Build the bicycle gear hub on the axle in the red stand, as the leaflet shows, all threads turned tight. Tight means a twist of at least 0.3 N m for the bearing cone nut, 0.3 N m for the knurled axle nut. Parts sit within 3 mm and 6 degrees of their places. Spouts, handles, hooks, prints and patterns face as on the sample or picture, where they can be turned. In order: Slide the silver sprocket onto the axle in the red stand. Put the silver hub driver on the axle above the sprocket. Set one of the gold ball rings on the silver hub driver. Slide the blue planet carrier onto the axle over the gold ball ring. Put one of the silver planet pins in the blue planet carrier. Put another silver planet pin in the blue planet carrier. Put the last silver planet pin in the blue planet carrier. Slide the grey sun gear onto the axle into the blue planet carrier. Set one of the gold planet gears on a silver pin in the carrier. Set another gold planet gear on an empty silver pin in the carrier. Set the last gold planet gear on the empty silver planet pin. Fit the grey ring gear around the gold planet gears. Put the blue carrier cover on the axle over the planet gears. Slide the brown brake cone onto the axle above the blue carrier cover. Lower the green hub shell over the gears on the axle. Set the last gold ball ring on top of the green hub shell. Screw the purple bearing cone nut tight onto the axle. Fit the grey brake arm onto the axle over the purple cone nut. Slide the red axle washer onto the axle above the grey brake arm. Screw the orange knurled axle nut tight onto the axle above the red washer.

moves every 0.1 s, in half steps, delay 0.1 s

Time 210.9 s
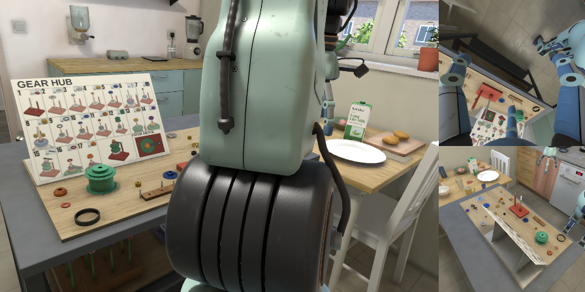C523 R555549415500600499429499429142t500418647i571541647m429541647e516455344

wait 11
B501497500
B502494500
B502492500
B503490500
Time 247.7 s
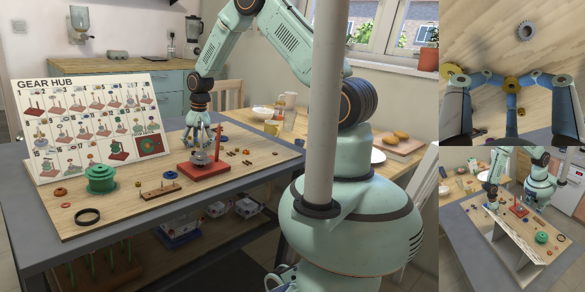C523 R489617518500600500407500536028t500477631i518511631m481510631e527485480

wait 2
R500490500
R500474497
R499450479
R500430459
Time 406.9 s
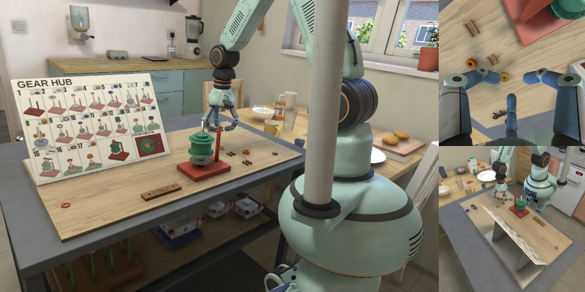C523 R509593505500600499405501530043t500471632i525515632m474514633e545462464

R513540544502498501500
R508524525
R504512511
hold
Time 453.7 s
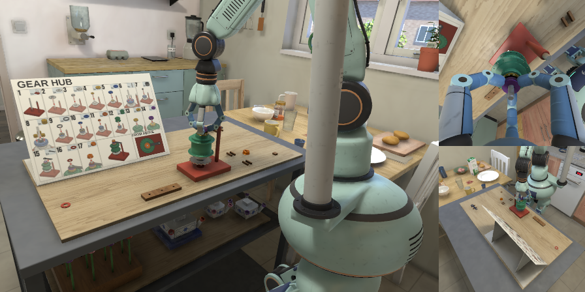C523 R496581466500600500579500439023t500479631i516509632m483510632e550453444

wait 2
R500498500499544502500
R500500500499588502500
R500500500500604500500t500510494i485493490m514490489
R500498500498604499500t500511493i483492488m516489487
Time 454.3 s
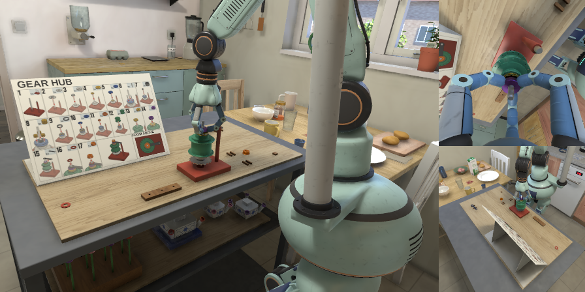C523 R496581466499600500555500416023t500479632i516509632m484511632e550453444

R502500501497606500500t500513492i482491486m518488486
R502500501499604502500i481490486m519487485
R502498501500606500500t500513492
R502498501498606499500
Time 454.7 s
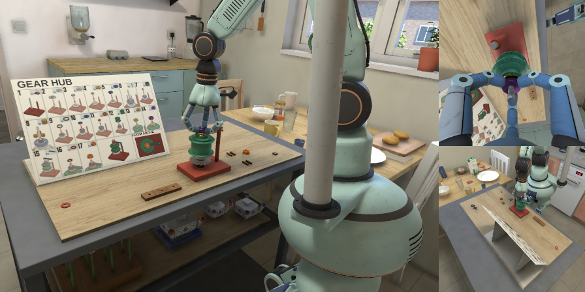C523 R496581466499600500479500402022t500480631i515509631m483511632e551453444

R502500501497606500500
R502500501499598502500
R503498503500562500500
R504498501498522499500
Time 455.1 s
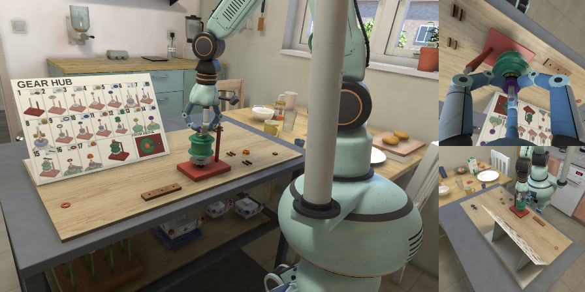C523 R496581466500600500417500444022t500480631i515509631m483511632e550453444

hold
hold
R503500500500544500500
R503500500499590502500
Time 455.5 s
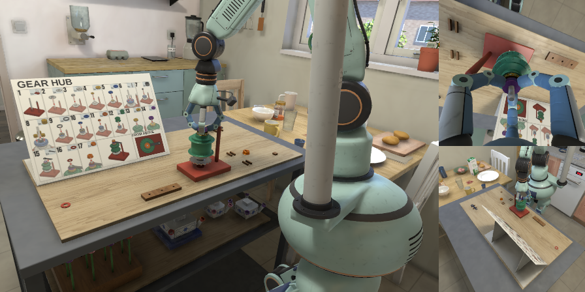C523 R496581466500600500412500453022t500480631i516509632m483511632e550453444

R503500500499604502500
R503500500498608499500
R503500500498608499500
R501500498499606502500
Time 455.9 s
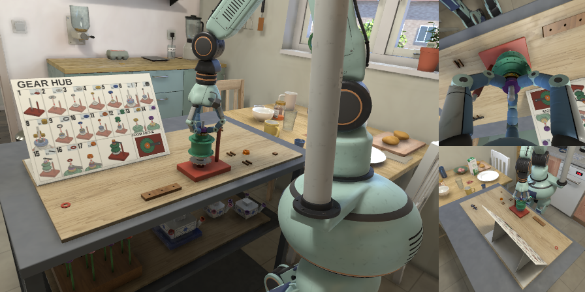C523 R495581466500600500403500524022t500480631i516509632m483511632e550453444

R501500498499608502500
R501500498497608500500
R501500498497608500500
R501500498500600500500
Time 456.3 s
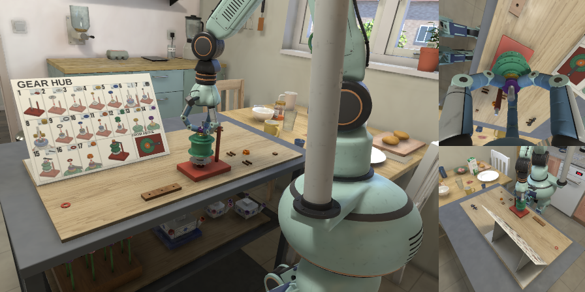C523 R495581466500600500450500587022t500480631i515509632m483511632e550454444

R500500497500564500500
hold
Rt500512493i481491486m519486484
R501500496500500500500
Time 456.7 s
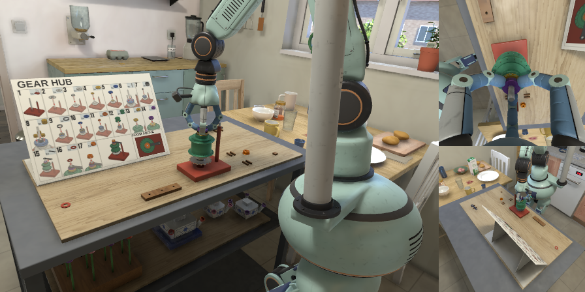C523 R495581466500600500496500600022t500480631i515509632m483511632e550454444

hold
hold
R500500497500536500500
R501500498500574500500
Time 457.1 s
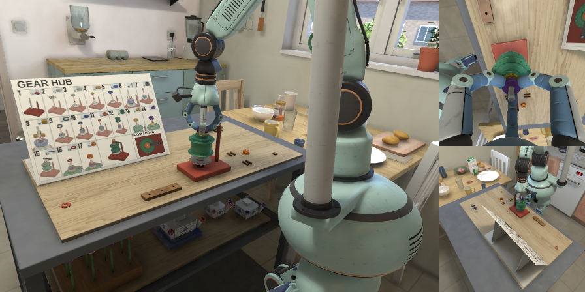C523 R495581466500600500496500600022t500480631i515510632m483511632e550454444

R500500500500590500500
R500500500500590500500
R500500500499592502500
R500500500499592502500
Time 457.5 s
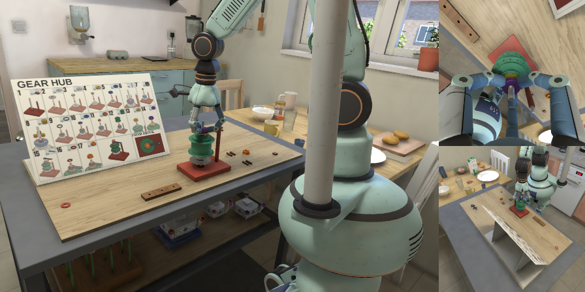C523 R495581466500600500554500584022t500480631i515510632m483511632e550454444

R499500502498590499500
R499500502498590499500
R499502502500592500500t500511493i483492488m517487486
R500502503500584500500t500513492i481491486m518485484
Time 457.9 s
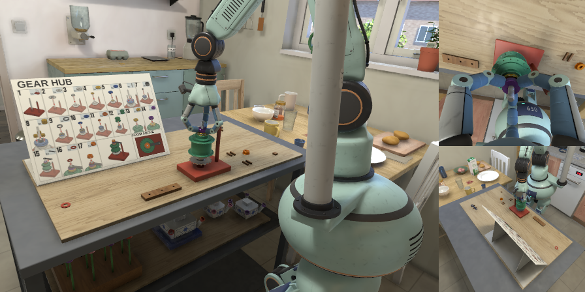C523 R496581466500600500595500530022t500480631i515509632m484511632e550454444

R499500502500552500500i481492486
R497500503500520500500
hold
hold
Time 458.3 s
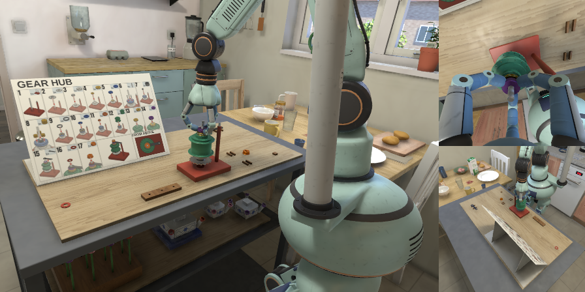C523 R496581466500600500600500490022t500480631i515508631m484512632e550454444

Rt500506496i490496494m510491493
Rt500499500i499500500m501500500
Rt500498500i501501500m499501500
Rt500496500i503502500m497501500
R499502502t500494501i506503500m496501500
Rt500496501i507504500m496500500
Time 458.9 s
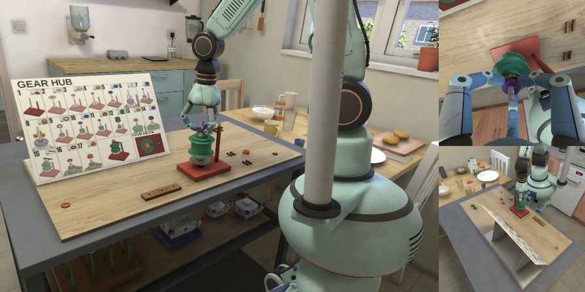C523 R496581467500600500599500490027t500478631i517510632m481514632e550454444

Ri505503501m496500501
Rm496499501
hold
Rm500499500
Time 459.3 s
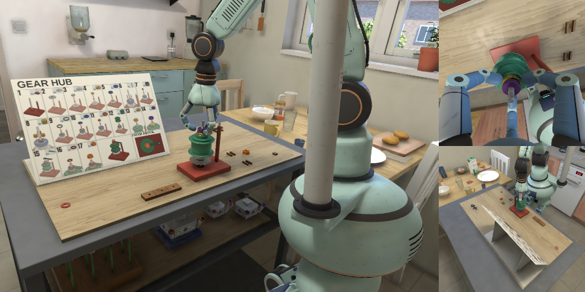C523 R495581467500600500599500490037t500474632i523513632m477514633e550454445

Rm501500500
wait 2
R501500498500458500500
R501498498500414500500
R500498500502400501500
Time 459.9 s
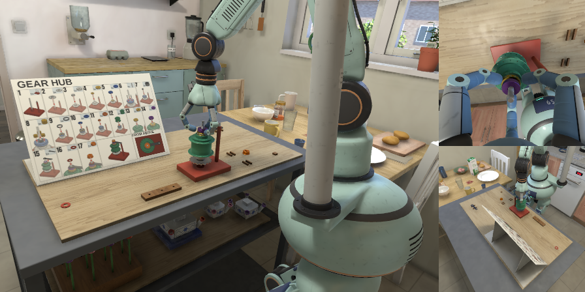C523 R496581467500600500599500511037t500474632i523513633m477513633e550454445

R500498500502398501500
R501498498501398498500
R500498497501400498500
R498498499500398500500
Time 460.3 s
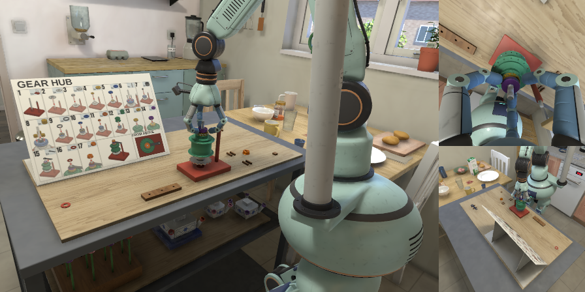C523 R496581466500600500564500577037t500474632i523513633m477513633e550453444

R500498500500400500500
R501500498500400500500
R501500498502406501500
R500498500502442501500
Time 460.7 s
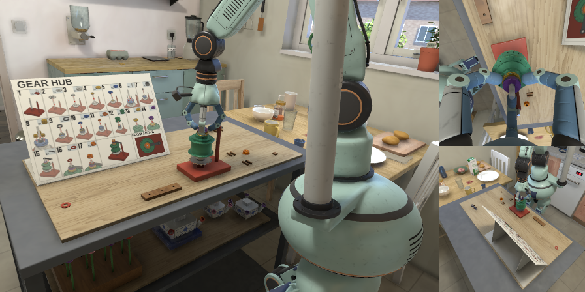C523 R496581466500600500494500600037t500474632i523513633m477513633e550453444

R500498500500478500500
hold
Rt500505500i495498500m504498500
hold
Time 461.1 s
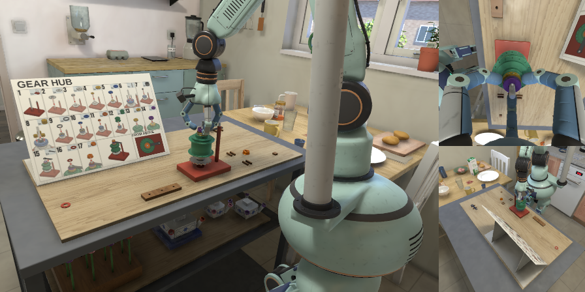C523 R496581466499600500476500597037t500474632i523513633m477513633e551453444

Ri495497500m504498500
Rt500503500i496497500m504497500
Rt500498500i500499500m504497500
Rt500498500i499499499m501500500
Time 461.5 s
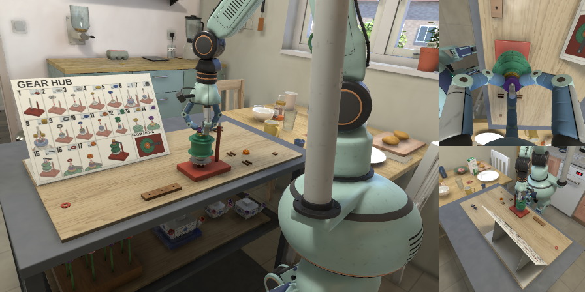C523 R496581466500600500476500597027t500478633i519511633m481510633e551453444

Rt500504497i491495494m508496495
Rt500510495i485491490m514492490
Rt500510495
Rt500509495i485492490m514492490
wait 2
R500500500500542500500
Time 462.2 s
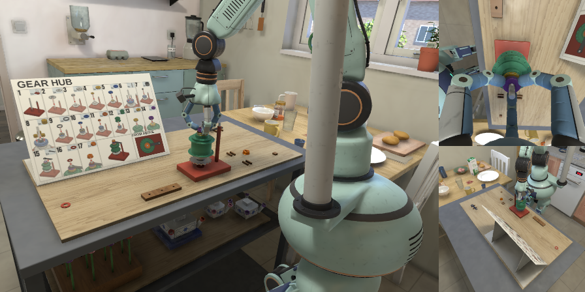C523 R496581466500600500476500597024t500480631i517510632m483510632e551453444

R500500500500584500500
R501500498500602500500t500510494i482493488m515490489
R500500500500604500500t500512493i479494486m515487487
R500500500497602500500t500513492i476494484m516485486
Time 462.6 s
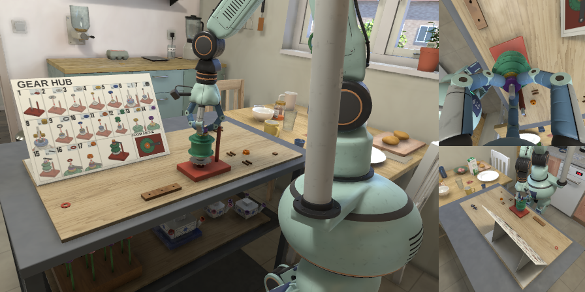C523 R496581466500600500526500597024t500480631i520506632m485513632e551453444

R500500500497604500500i476495484
R500500500500604500500i476496484m514482485
R501500498500604500500i477498485m513480485
R501500498499604502500t500513491i477500485m512477485
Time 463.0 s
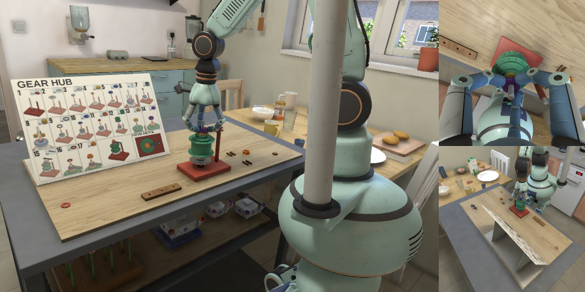C523 R496581466500600500586500552024t500480632i519503631m487517631e550453444

R501500498499598502500
R500500497500562500500i476502486m510475485
Ri477504487m509474485
Rt500513492i478506488m508473485
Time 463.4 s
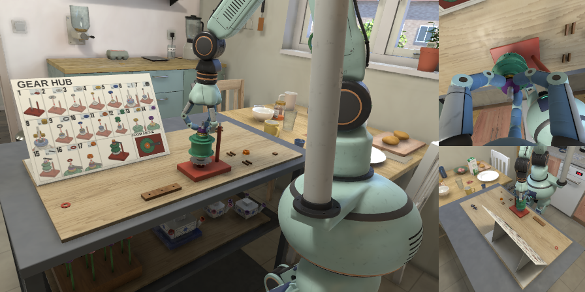C523 R496581467500600500600500491022t500480631i517501630m489518631e550453444

R498498493500502500500
Rt500513491i479507488m508471484
Rt500508495i486503493m509483490
Rt500502499i498501499m501497499
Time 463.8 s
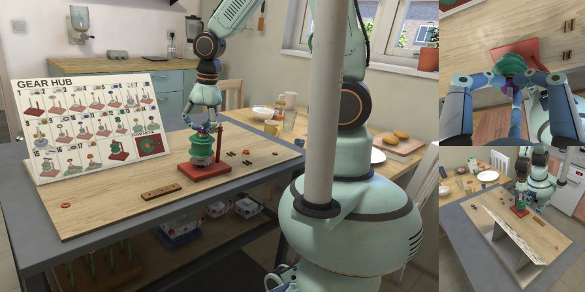C523 R496581467499600500599501489022t500480631i516502630m488517631e551453444

Rt500498500i501501500m499501500
Rt500496500i503502500m496501500
Rt500493501i507506500m493501500
Ri507508501m492500501
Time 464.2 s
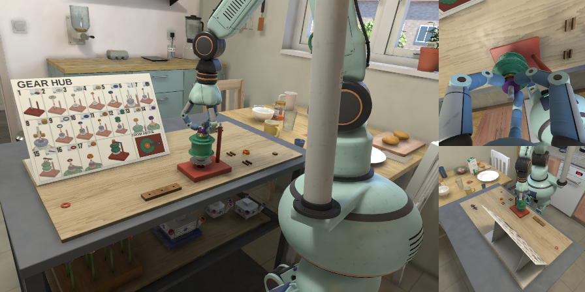C523 R496581466499600500599501488027t500477631i519502631m487520631e551453444

Rt500497501i505511502m491496501
Ri501507501m494494501
Ri499504501
Rt500501500
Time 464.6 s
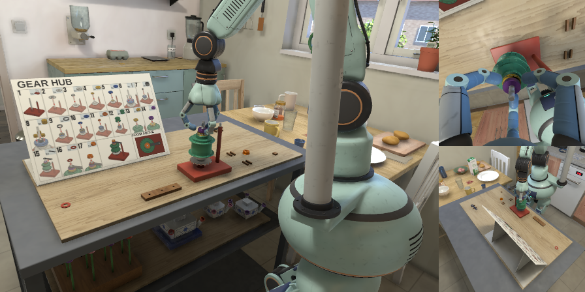C523 R496581466500600500599500488038t500473632i524513632m478515632e550453444

hold
Rm500499500
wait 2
R500500500500458500500
R500500500500414500500
R500500500500400500500
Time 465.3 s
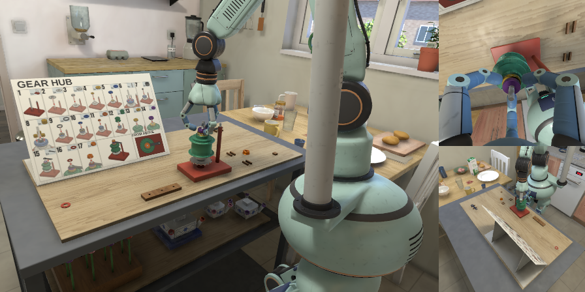C523 R496581466500600500600500501036t500474632i523513632m477513632e551453444

R500500500501398498500
R500500500501398498500
R500500500500400500500
R502500501500398500500
